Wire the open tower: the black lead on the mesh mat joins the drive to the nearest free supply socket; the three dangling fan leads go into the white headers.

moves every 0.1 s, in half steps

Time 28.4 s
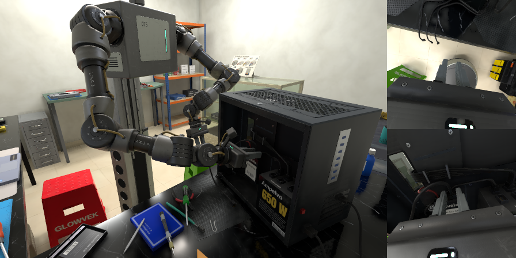C521 R556582412590518540540500409023e433552389 L509617485524593472423500436020e548533538

hold
hold
R500516498498500504500
R500510498
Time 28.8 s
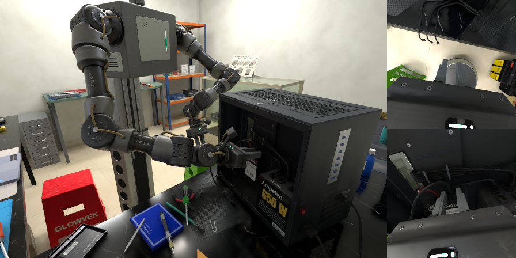C521 R556582412590518540540500409023e433553389 L509618485524593472423500436020e548533538

R500506500500500502500
R500502500
R500500500500500500500
R500500500500500500510
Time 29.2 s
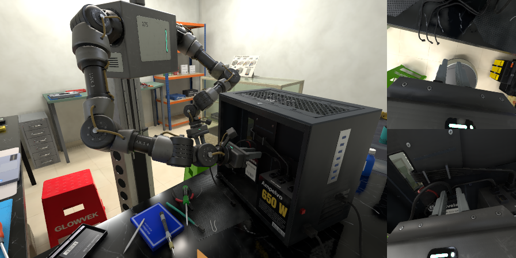C521 R556582412590518540541500409023e432553389 L510618485524593472423500436020e548533538

R500500500500500500509
hold
hold
R498498500
R482496493
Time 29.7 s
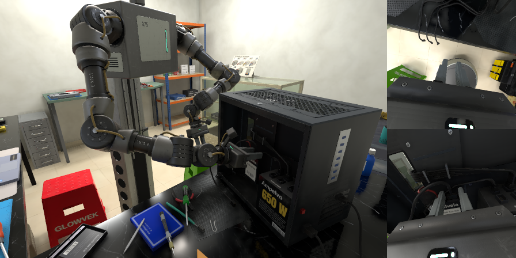C521 R556582411590518540541500409032e432553389 L510618485524593472423500436020e548533538

R461496484
R427500471492494504500
R405508466482488505492
R411520470466478509500
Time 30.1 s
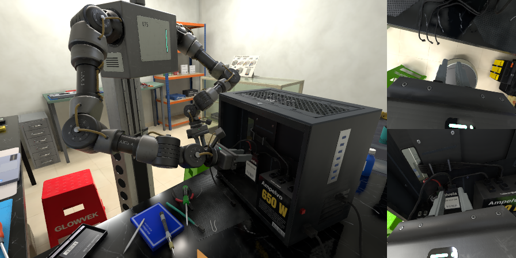C521 R545582407589522541543497410032e421550383 L510618485524593472423500436020e548533538

R431534481455470514500
R448540488449466516500
R458544492447466516500
R462544494447464516500
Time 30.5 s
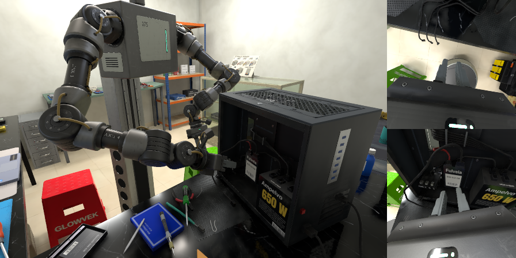C521 R531589403576543548561475425024e418540372 L510618485524593472423500436020e548533538

R462542494447464518500
R466544493447466518500
R470544491447466518500
R478544493447466516500
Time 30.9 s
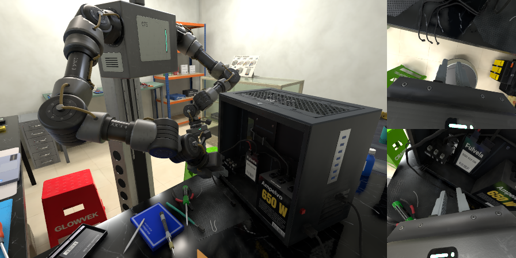C521 R523599402556572542582459460024e425534367 L510618485524593472423500436020e548533538

R484544495447466516500
R492546500447468516500
R502548500447468518500
R520552507447466518500
